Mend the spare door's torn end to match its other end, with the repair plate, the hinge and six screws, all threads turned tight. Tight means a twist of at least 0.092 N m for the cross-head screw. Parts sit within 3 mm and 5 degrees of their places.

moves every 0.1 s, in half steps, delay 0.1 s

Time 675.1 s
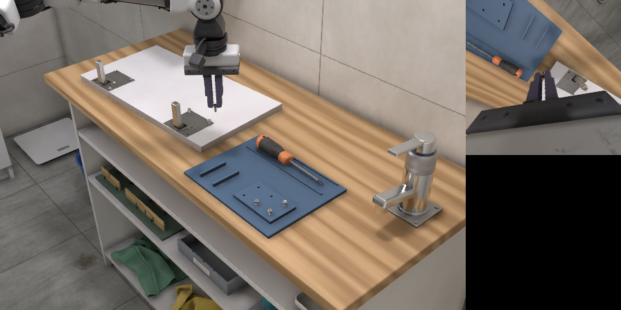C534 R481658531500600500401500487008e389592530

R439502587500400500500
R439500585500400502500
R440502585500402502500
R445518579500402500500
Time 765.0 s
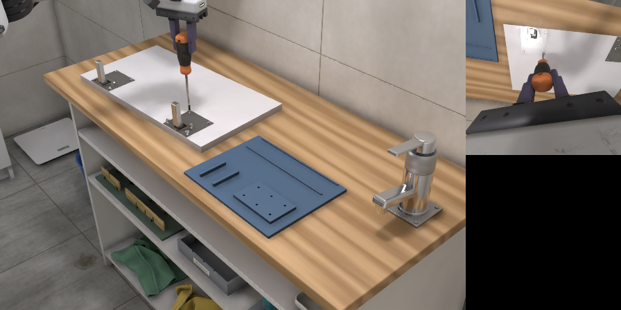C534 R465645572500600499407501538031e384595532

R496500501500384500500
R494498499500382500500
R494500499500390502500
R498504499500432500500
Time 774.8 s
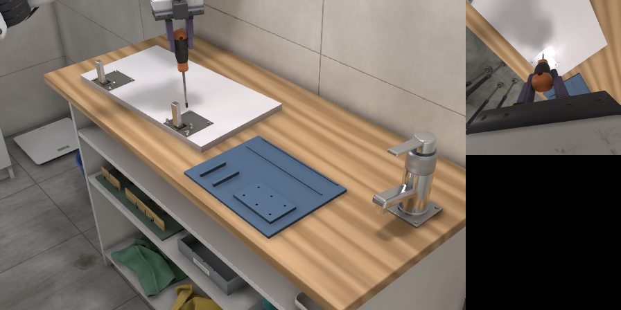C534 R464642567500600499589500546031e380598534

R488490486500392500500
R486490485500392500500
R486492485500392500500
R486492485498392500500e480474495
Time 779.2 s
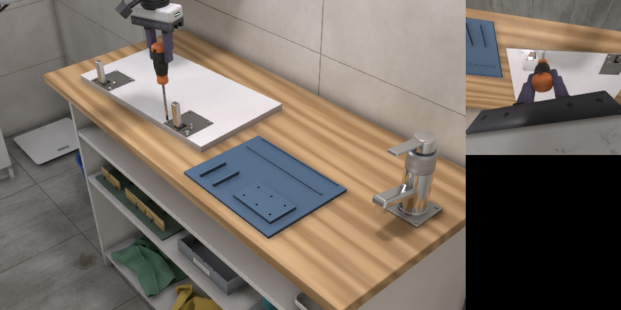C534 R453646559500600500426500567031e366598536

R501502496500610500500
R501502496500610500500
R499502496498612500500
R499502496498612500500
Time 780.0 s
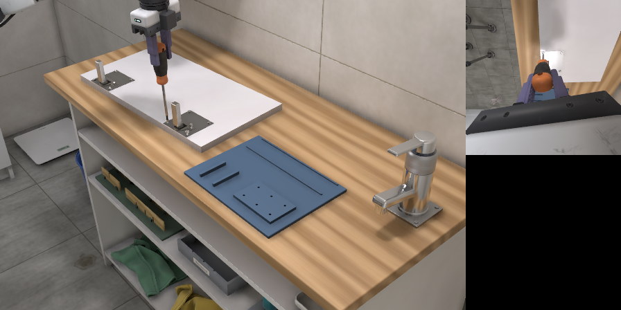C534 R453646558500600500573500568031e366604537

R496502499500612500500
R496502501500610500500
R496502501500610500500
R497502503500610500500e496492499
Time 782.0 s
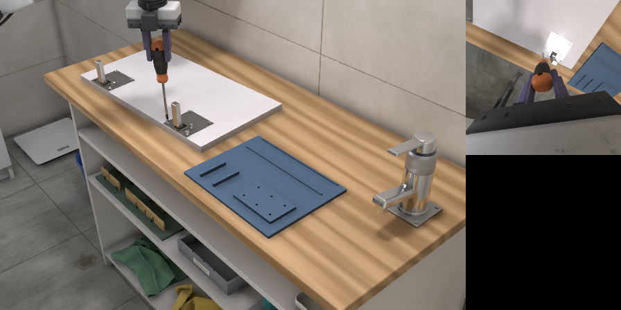C534 R452645558500600499600500506031e366602537

R504500501500384500500e499478494
R502500501500384500500
R503498503500384500500
R503498503500384500500
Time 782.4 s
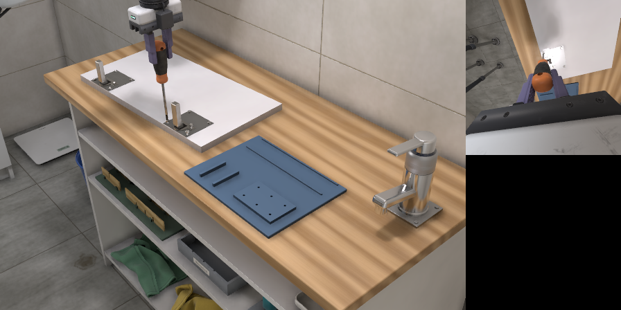C534 R453645558500600499560500580031e366597536

R501500504500384500500
R501500504500384500500
R501498504500384500500
R499498504500384500500
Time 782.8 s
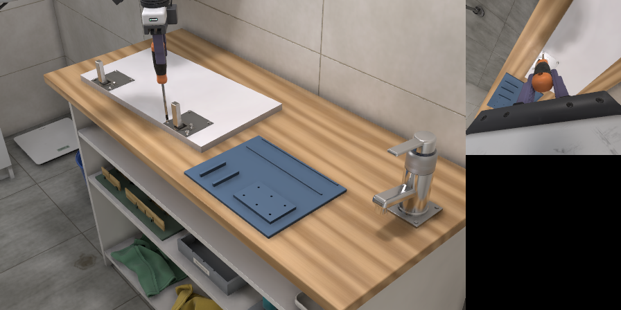C534 R453645559500600499478501597031e366594535

R499500504500384500500
R497500503500382500500
R497498503500384500500e499488496
R496500501500384500500e498502500
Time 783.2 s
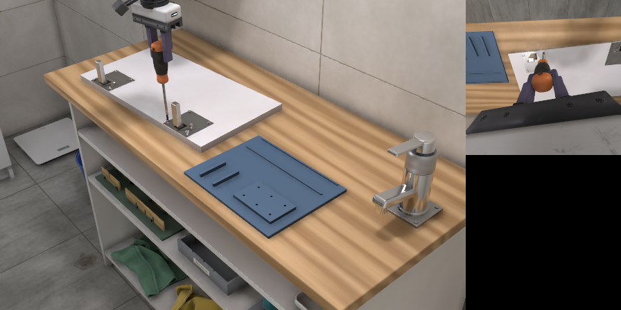C534 R453645560501600500411501545031e366590533

R496500501500384500500
R496500501498384500500e496502501
R496498501498392500500e497506503
R496504501500432500500
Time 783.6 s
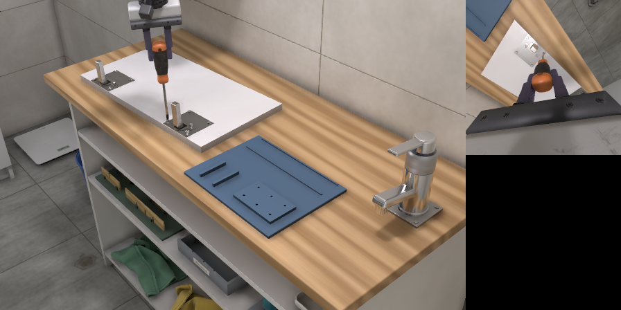C534 R452645560501600499407500462031e365591534

R500508498500482502500
R502506500500544500500
R504504501500594500500
R504502499500616500500
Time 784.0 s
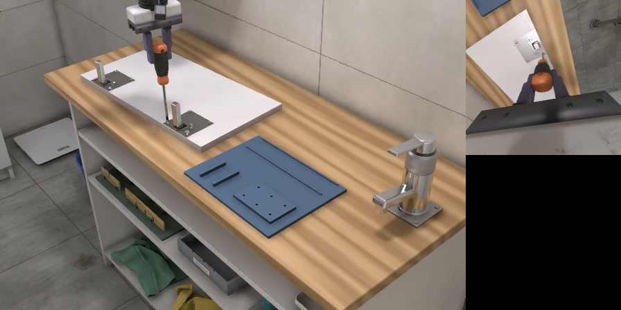C534 R452646560500600500406500466031e366592534

R504502499500618500500
R503502497500618500500
R503502497500620500500
R503502497500620500500e503512503
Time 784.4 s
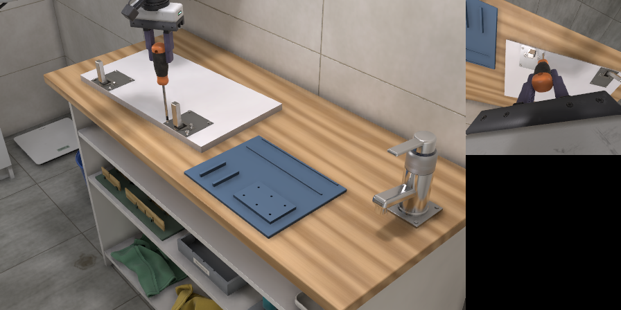C534 R453646560500600500409500541031e366596535

R501502496498618500500
R501502496500618500500
R499502496500620500500
R499502496498620500500
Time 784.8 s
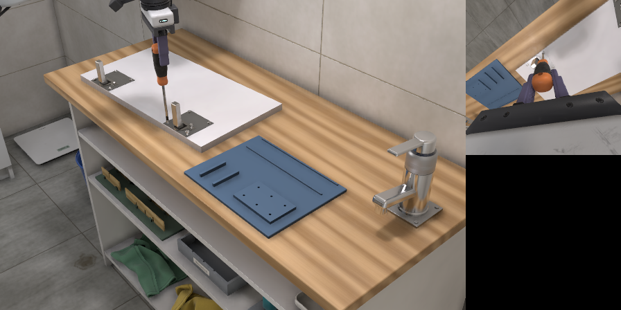C534 R453646559500600500475500597031e366598536

R497502497500620500500
R497502497500618500500
R495502497500618500500
R496502499500620500500
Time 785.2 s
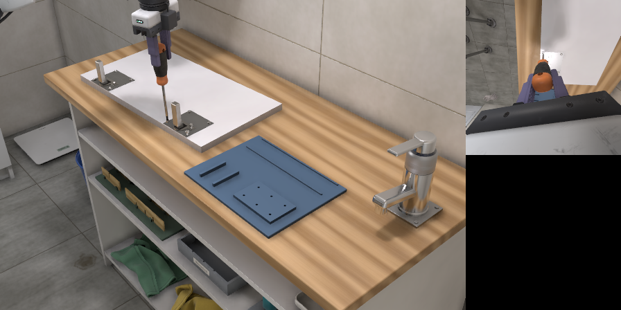C534 R453646558500600500568500573031e365602537

R496502499500620500500
R496502501500618500500
R496502501500618500500
R497502503500620500500
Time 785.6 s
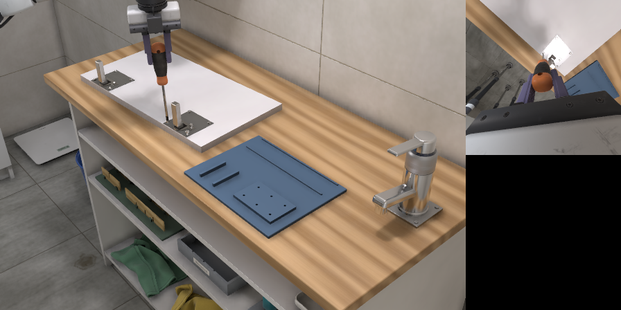C534 R452646558501600500600499504031e365604537

R499502502500620500500
R499502502500620500500
R499502502502612500500
R500502502500570500500
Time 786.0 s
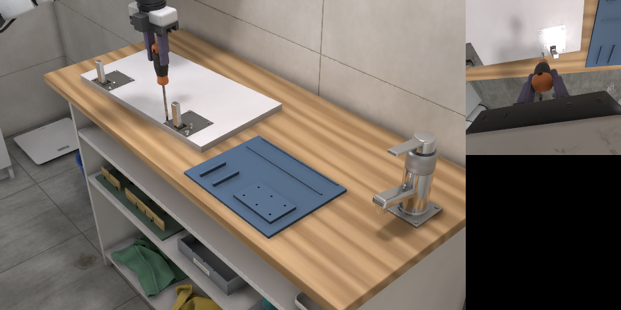C534 R451646558500600500557500418031e365607538

R500502502500524500500
hold
hold
R500496500500494500500
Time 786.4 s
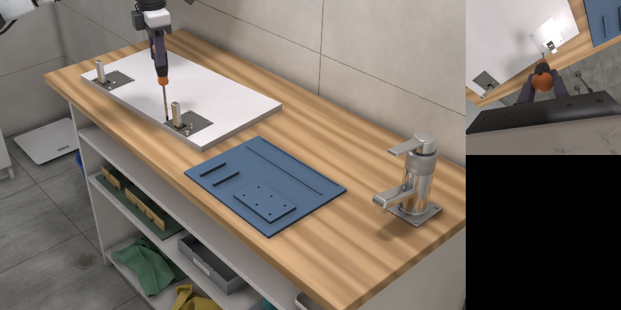C534 R451646559500600500540500408031e365607538

R500492500500482500500
R501492498500444500500
R501496496500406500500
R503500495500388500500
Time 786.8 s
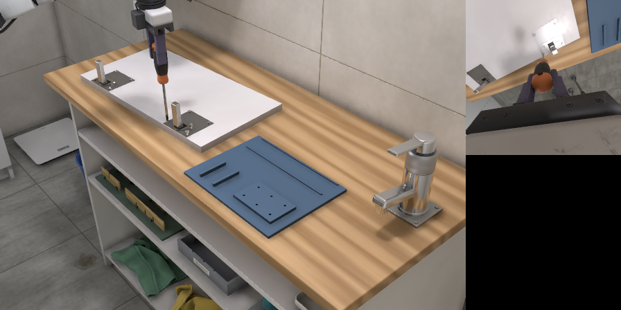C534 R451645558500600500565500424031e365606538

R503500497500384500500
R504498499498384500500
R504498499500384500500
R504500499500384500500
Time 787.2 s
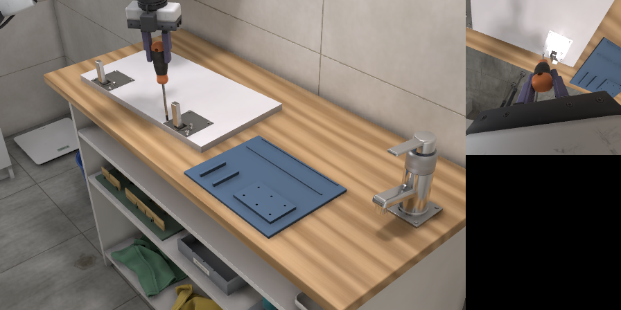C534 R452645558500600499599500488031e365604537

R504500499500384498500
R503498503500384498500
R503498503500384500500
R503500503498384500500
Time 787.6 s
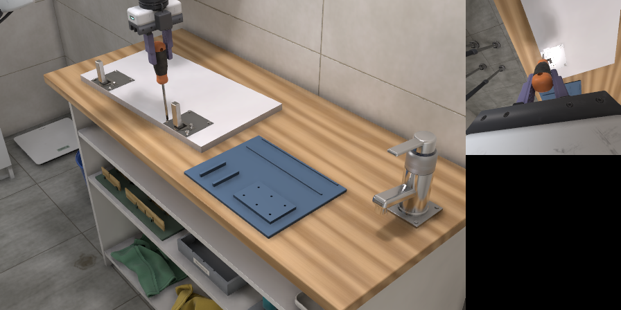C534 R453645558501600500565500576031e366600536

R503500503500382500500
R501500504500382500500e501490498
R501498504500384500500
R499500504500384500500
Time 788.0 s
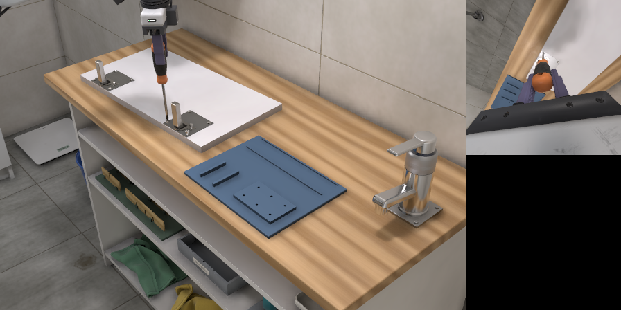C534 R453645559501600500483501599031e366598536

R499500504500384500500
R497498503500384500500
R497498503500384500500
R497500503500384500500
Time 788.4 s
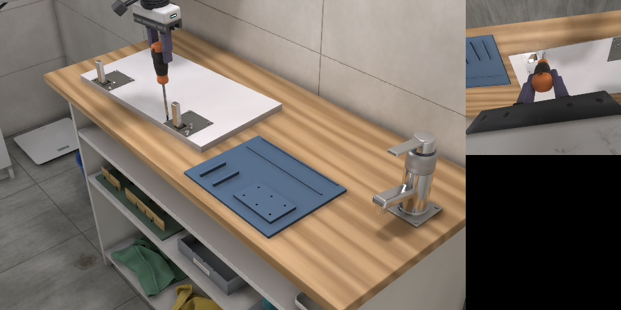C534 R453645560500600500414500551031e366593535

R497500503498384500500
R496498501498384500500
R496500499500392500500e497490497
R496504499500432500500e493510504
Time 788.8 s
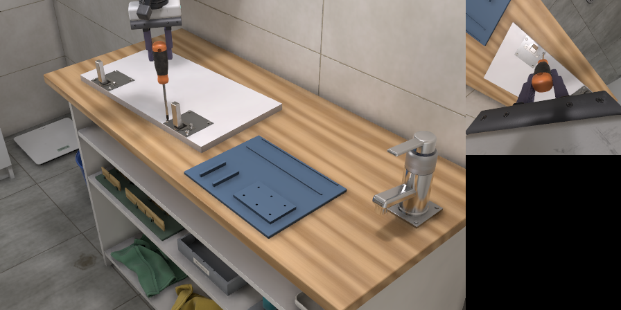C534 R452645560500600499402500478031e366590533

R498508500500482500500
R502506500500544500500
R504504499500592500500e504528509
R506502499500612500500
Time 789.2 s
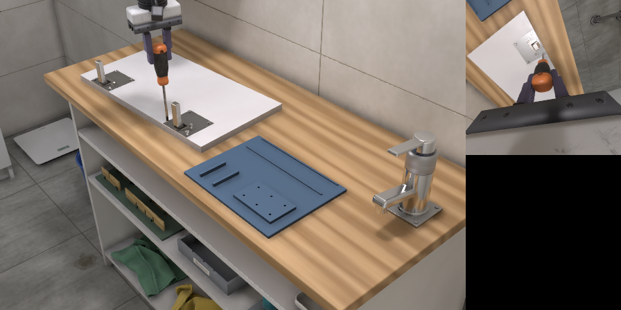C534 R452646560500600500404500472031e365594535

R506502499500616500500
R504502499500616500500
R503502497500614500500e502506501
R501502498500614500500
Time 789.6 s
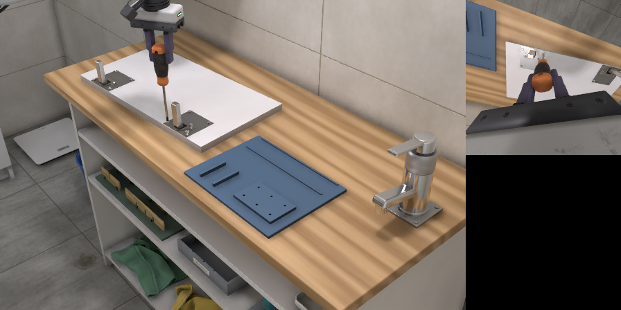C534 R453646560500600500416500554031e366597536

R501502496500616500500
R501502496500616500500
R499502496498616500500
R499502496498616500500
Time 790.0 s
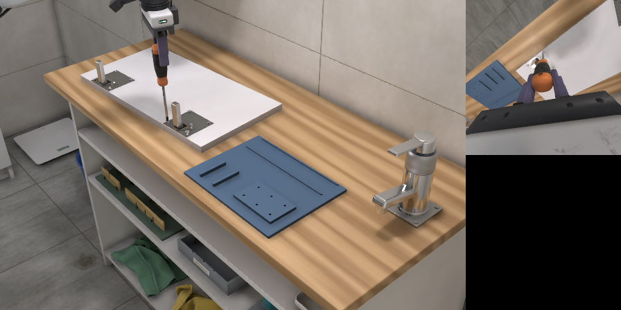C534 R453646559500600500487500599031e366600536

R497502497500616500500
R497502497500616500500
R497502497500616500500
R498502499500616500500
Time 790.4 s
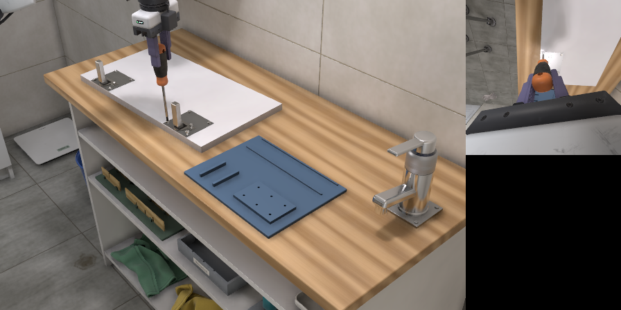C534 R453647558500600500567500574031e366603537

R496502499500614500500
R496502501500614500500
R496502501500616500500
R497502503500616500500
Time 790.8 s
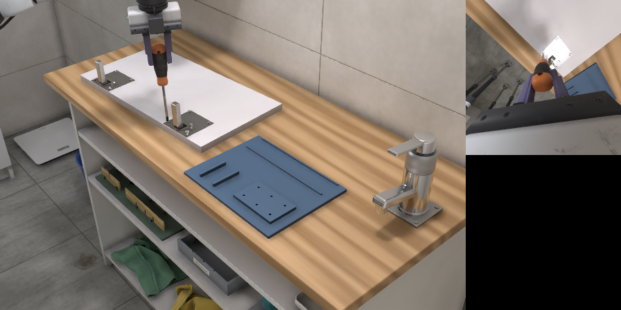C534 R452647558500600500600500509031e365605537

R497502503500616500500
R499502502500616500500
R499502502500608500500
R499502502500568500500
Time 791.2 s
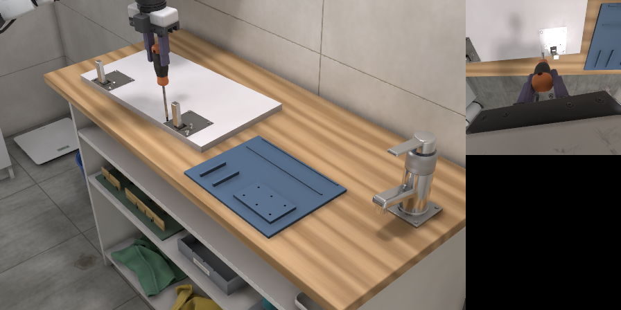C534 R451647558500600500563500423031e365607538

hold
hold
R500502500500500500500
R502500500
R502496500500494500500
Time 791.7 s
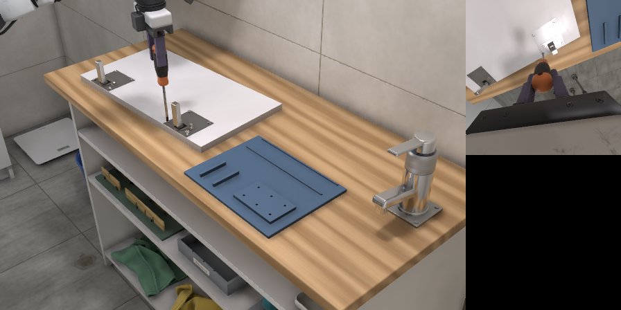C534 R451647559500600500547499412031e365608538

R502492500500482500500
R501492498500444500500
R501496496500406500500
R501500498500388500500
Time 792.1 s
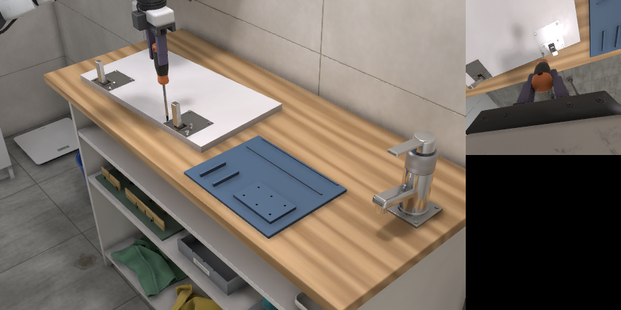C534 R451646558500600500563500423031e365606538

R501500498500384500500
R503498497500384500500
R504498499500384500500
R504500501500384498500
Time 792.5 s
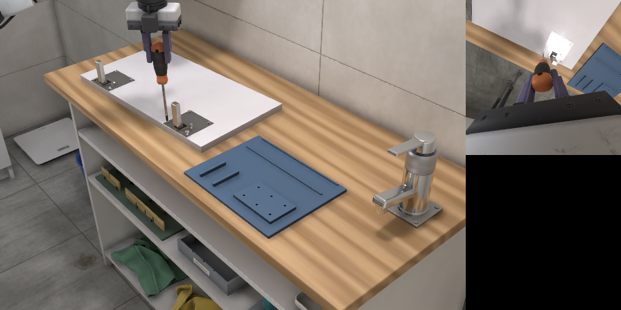C534 R452646558500600500600500507031e365603537

R504500501500384498500e502496500
R502500501498384500500
R505500503498384500500
R503498503500384500500
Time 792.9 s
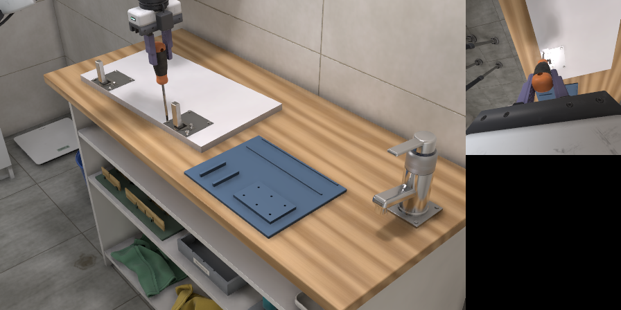C534 R453646558500600499559501581031e366602537

R501498504500384500500
R501500504500384500500
R501500504500382500500
R499498504500382500500
